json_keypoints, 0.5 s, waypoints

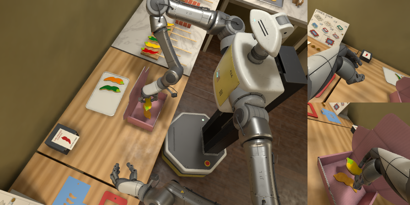R 470 25 120, 1 1 -100, 97 22 2, 15, tips 16 28 122, 18 72 123, 7 47 74, -11 45 66. L 571 405 209, 21 -79 -58, -97 -26 0, 30, tips 15 -27 134, 25 -74 136, 6 -73 135, -11 -75 131. Base. Camera 533 596 1145, -8 -48 -87, -99 -3 11
{"right": {"points": [468.4, 24.5, 239.7, 453.2, 21.4, 119.5, 487.2, 29.2, 120.0], "thumb": [16.0, 28.5, 122.4], "index": [17.6, 72.3, 123.1], "middle": [6.8, 46.9, 74.1], "ring": [-10.6, 44.5, 65.7]}, "left": {"points": [545.2, 500.0, 278.4, 546.7, 398.8, 209.3, 594.8, 411.8, 209.3], "thumb": [14.7, -27.4, 134.4], "index": [24.6, -73.6, 135.9], "middle": [6.3, -73.2, 135.3], "ring": [-11.2, -74.5, 131.3]}, "base": [0.0, 0.0, 0.000]}

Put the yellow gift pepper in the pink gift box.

{"right": {"points": [468.2, 25.4, 170.9, 454.2, 21.9, 50.7, 484.8, 29.0, 51.1], "thumb": [16.0, 31.1, 121.9], "index": [17.6, 69.6, 122.3], "middle": [6.8, 46.9, 74.0], "ring": [-10.6, 44.6, 65.7]}, "left": {"points": [544.9, 499.6, 278.8, 546.8, 398.7, 209.3, 594.2, 411.3, 209.6], "thumb": [15.0, -28.0, 134.1], "index": [24.6, -72.3, 135.0], "middle": [6.3, -73.2, 135.4]}, "base": [0.1, 0.1, 0.000]}
